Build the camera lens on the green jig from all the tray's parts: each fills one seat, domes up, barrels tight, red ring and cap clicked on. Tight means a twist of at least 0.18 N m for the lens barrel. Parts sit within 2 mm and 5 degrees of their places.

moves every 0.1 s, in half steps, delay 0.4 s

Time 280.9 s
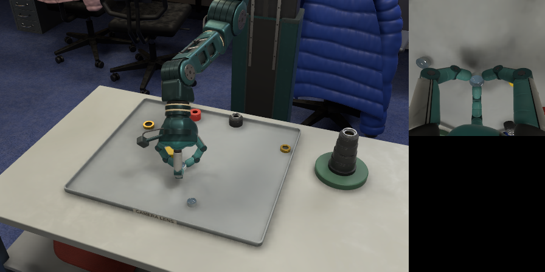C537 R483677457500600499502501600023t500480636i517510636m482510636e513610533

R604450500501476498500
R606454501501476498500
R607458500501476498500
R608462501501474498500
R610466499500474500500
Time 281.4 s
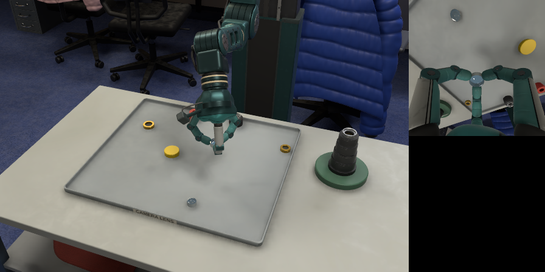C537 R506660457500600500485500599023t500480636i517510636m482510636e522615537

R610468499500474500500
R610470499501474498500
R610472499501474498500
R612476499501474498500
R614480500501474498500
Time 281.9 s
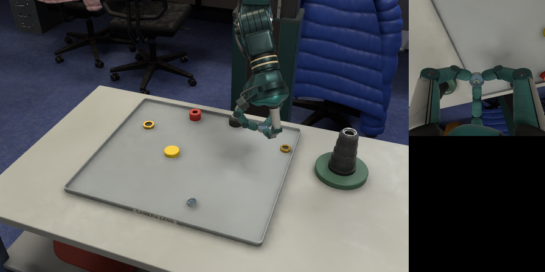C537 R534650458499600499463500593023t500480636i517510636m482510636e532616536

R613486502501474498500
R611492501498474499500
R604502500498476499500
R577516499500482497500
R546528500501490498500m503497498
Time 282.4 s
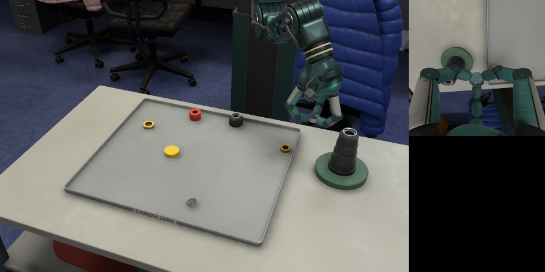C537 R563644458500600500442499582023t500480636i517510636m482510636e543614532

R516526500
R503516500i497497497m503497498
R497510500498500499500i497497497m503497498
R500506500i497497497m503497498
Ri497497498m503497498
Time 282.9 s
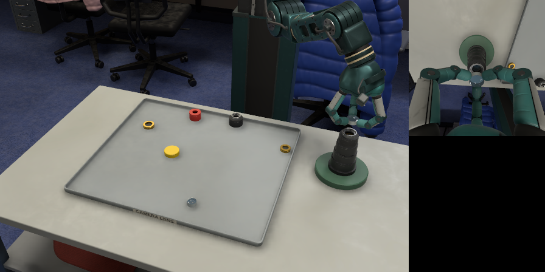C537 R583647458500600501430499572023t500480636i517510636m482510636e552611530

Ri497497498m503497498
Ri497497498m503497498
Ri497497498m503497498
R499502502i497497498m503497498
Ri497497498m503497498
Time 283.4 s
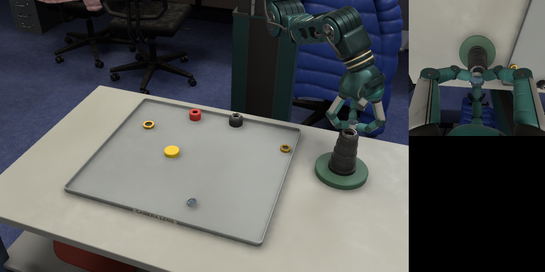C537 R583649458500600500430500571023t500480636i517510636m482510636e552611531

R500500500i497497498m503497498
Ri497497498m503497498
R498502499i497497498m503497498
R497512500501500493500i497497498m503497498
R496520499500500487500i497497499m503497498
R497522500499500489500i497497499m503497498
R497516500i498498499m502497499
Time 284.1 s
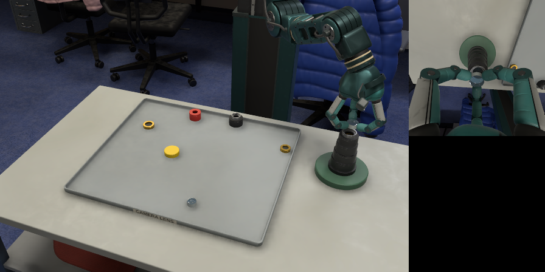C537 R583649458500600500430500571023t500480636i517510636m482510636e552611531

R500508500t500501500i499499499m501499500
Rt500499500i501500500m499500500
Rt500498500i501501500m499501500
Rt500498500i502501500m498501500
Rt500497500i503502501m498501500
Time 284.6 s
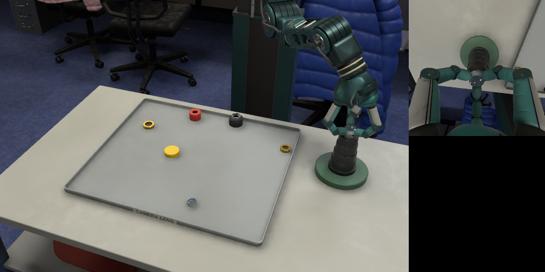C537 R583653458507600499430505572023t500480636i516509636m482510636e549613532

Ri504502501m497502500
Rm497502500
Ri504502501
Rm499500500
Ri504502502
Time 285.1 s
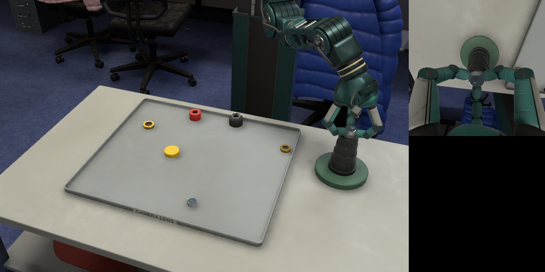C537 R583653458507600499430505572027t500477636i518510635m481511636e549613532

R500498500i502501501
R500494500
Ri499500500
hold
hold
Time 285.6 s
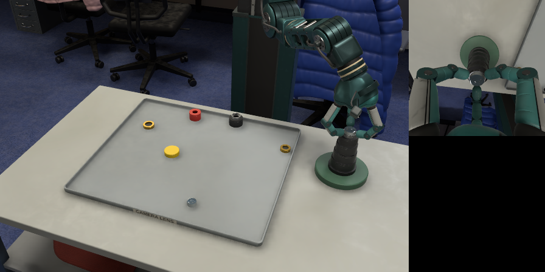C537 R583653458507600500430505572033t500476636i522513636m478513636e549613532

R490472503500502500500t500496500i503502500m497502500
R478446508502504501500
R451436520502510501500
R424444532502514501500
R405460540502518501500
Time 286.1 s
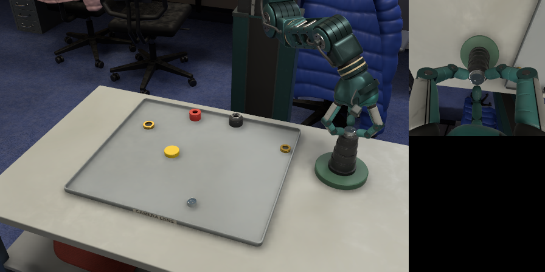C537 R583652458507600500430505572033t500476636i522512636m478513636e549613532

R398476542502520501500
R394492544500524503500
R396500546500526503500
R396506546503526502500
R396508546503528502500
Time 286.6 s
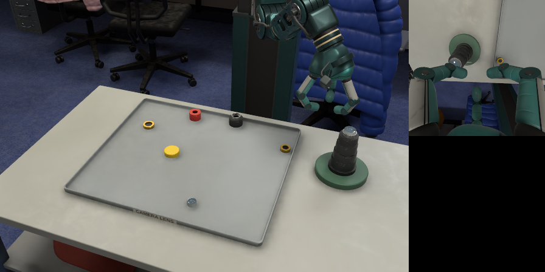C537 R566639465506600499439505579040t500472636i525514637m475514636e544615535

R394514544503528502500
R396516543502530504500
R398520542502532504500
R400522544500532503500
R398524542502532501500
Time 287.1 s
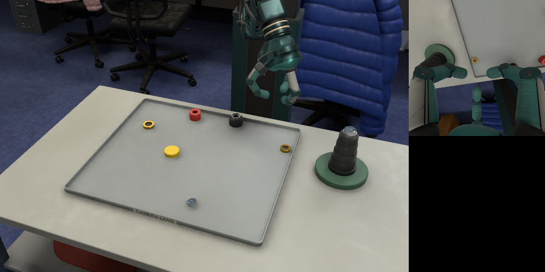C537 R539639476505600498459504591040t500472636i525514637m475514636e534621545

R398526542502532501500
R398528542502534504500
R401530542502534504500
R402532541503534502500
R404536542502532501500
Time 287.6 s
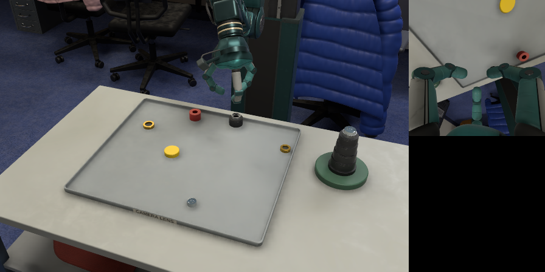C537 R512645487503600498487503599040t500472636i525514637m475514636e529624556

R404538542500532503500
R404540542502532504500
R404544539503530502500
R406548539502528501500
R413552536500524503500
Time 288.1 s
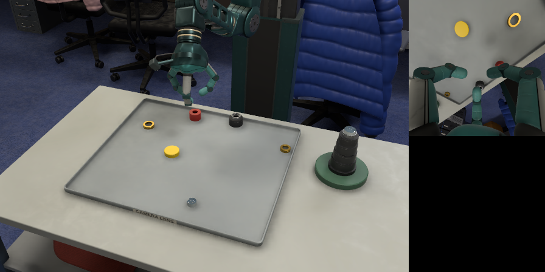C537 R486653498502600499517501599040t500472636i525514637m475514636e525625562

R421556532502522504500
R444554523500516503500
R469544511500508503500
R488530503
R497518500
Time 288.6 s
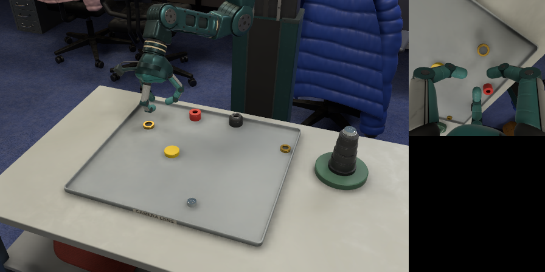C537 R462666508501600500541500591040t500472636i525514637m475514636e520624564

R503510500500500500500
R501506498
hold
hold
hold
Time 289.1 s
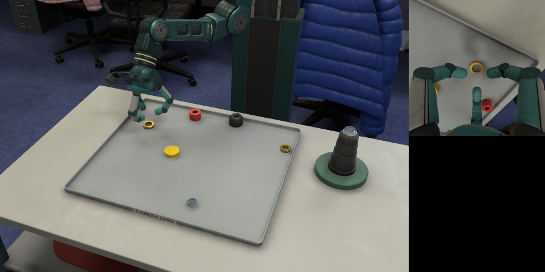C537 R456675511500600500546500589040t500472636i525514637m475514636e517624564

R500520500
R500540500
R500550500
R500544500t500505500i497499500m502499500
R501528498t500507500i496497500m504498500
R501514498
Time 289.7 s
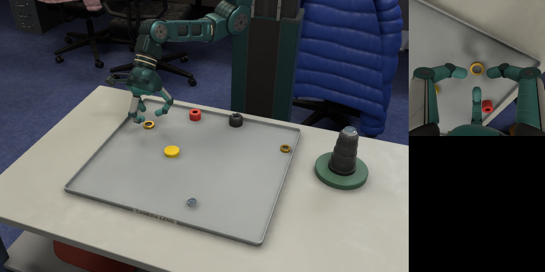C537 R456676510500600500546500589040t500472636i525514637m475514636e517624564

Ri496498500m504498500
R502506501t500502501i496498501m504498501
Rt500497500i499500500m501500500
Rt500504497i492495495m508495495
Rt500511492i484490488m516491488
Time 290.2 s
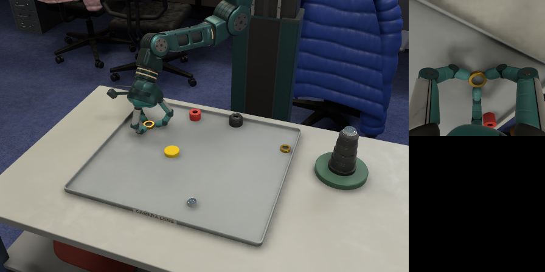C537 R456685510500600500546500589031t500478636i521512636m478513636e517624564

Rt500516489i479488483m521488483
R503500500t500514491i480488485m520488485
R514478495500496500500
R526452490500492500500
R550434478500484500500i480488484
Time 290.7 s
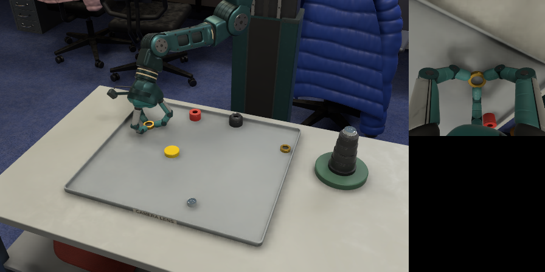C537 R456685510500600500546500589027t500479635i519511635m480511635e517624564

R573432471500478500500i480488484m520488484
R585436465500472500500
R590444463501470498500
R592450460501468498500
R595454460501466498500
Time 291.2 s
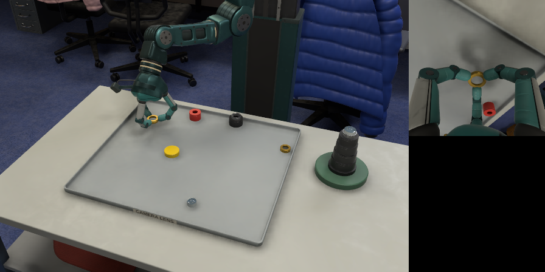C537 R461677508500600500541500591027t500479635i519511635m480511635e520624565

R595458460500464497500
R598460459500462497500
R599460458500462497500
R599462458501462498500
R599466458501462498500
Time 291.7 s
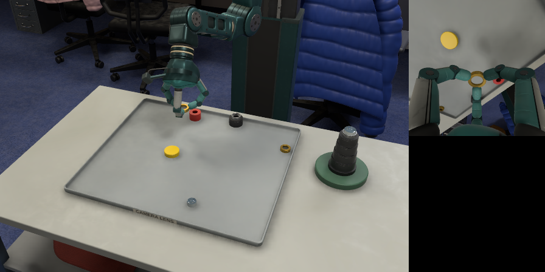C537 R484663499499600500514500599027t500479635i519511635m480511635e527625565

R599468458498462499500
R600468456498464499500
R600470456500464497500
R600472456501464498500
R599474458501466498500
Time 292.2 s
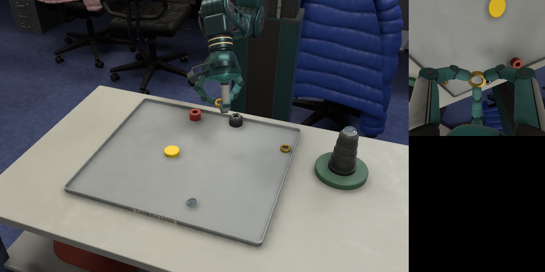C537 R510653488499600501480499598027t500479635i519511635m480511635e529625560

R600476456500468497500
R602478458500468497500
R602480458498468499500i480487484m520487484
R602482458498470499500i480487484m520487484
R603486456498472499500i480487484m520487484
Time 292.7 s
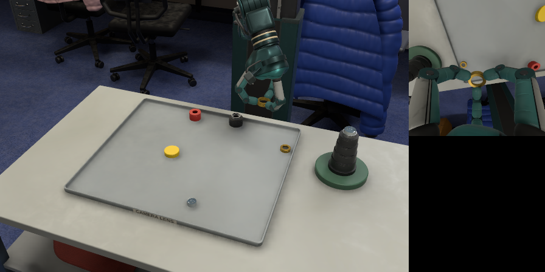C537 R536645477499600501450499587027t500479635i519511635m480511635e534622548

R603490456498472499500i480487484m520487484
R599500458498474499500i480487484m520487484
R591510462500478497500i480487484m520487484
R567524473500486497500i480487484m520487484
R537530486498492499500i480487484m520487484
